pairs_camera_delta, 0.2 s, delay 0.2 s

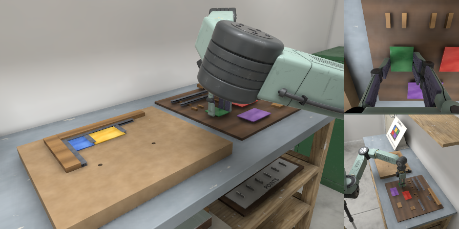R 140 -21 763, 3 92 39, 78 -27 57, 48. Base. Camera 313, -3 -92 -39

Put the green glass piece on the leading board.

position x=+0 y=-2 z=-1 rotation rx=+0.1 ry=+0.0 rz=+0.0 grip=-9 | base forward=+0 left=+0 turn_left=+0.0
